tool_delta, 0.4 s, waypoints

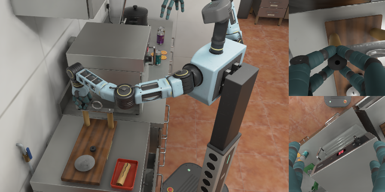R 156 584 1404, 0 100 0, -67 0 -74, 112, tips 19 -66 131, 19 66 131, -19 66 131, -19 -66 131. L -312 996 1129, 7 100 -1, 96 -7 -25, 0, tips 19 6 129, 19 -8 130, -19 -12 130, -19 11 131. Base. Camera 1178, 1 64 77, 100 -1 0

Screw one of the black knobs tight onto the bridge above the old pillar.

R502499500500500500500 L499504484500500464524t499514503i500488501m500492501r500507500 B500500500
